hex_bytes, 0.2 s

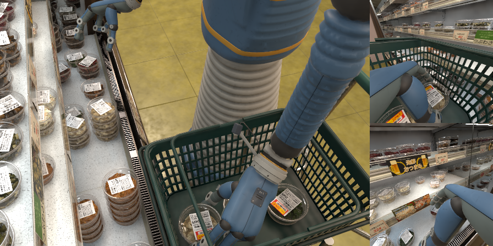R -385 876 1237, -34 74 -58, -89 -5 45, 129, tips 27 -3 198, 41 152 200, 11 152 200, -18 64 106. L 51 876 406, -56 83 7, 17 4 98, 102, tips 27 -12 198, 42 -144 199, 11 -135 200, -18 -69 90. Camera 1161, 0 75 66, 100 0 0

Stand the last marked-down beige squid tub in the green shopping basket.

7FF8007FF8008008002998008008008008008008008008008008008008008008008008008005007FE82F7FF7FE7CA7FE8007CA801800800800
